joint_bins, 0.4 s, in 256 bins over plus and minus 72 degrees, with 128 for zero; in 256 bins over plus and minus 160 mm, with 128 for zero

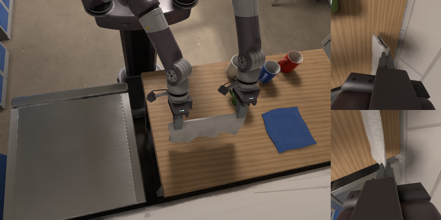R joints -25 58 -11 76 -22 33 -49, 640 32 232, 47 0 -88, 88 1 47, 6. L joints 9 42 3 83 6 23 72, 642 272 244, 48 3 -88, 88 -7 48, 3. Torso joints 806. Camera 875 -119 987, -37 14 -92, 20 98 7

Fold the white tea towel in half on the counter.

128 128 128 128 128 128 128 8 128 128 128 128 130 127 126 15 128
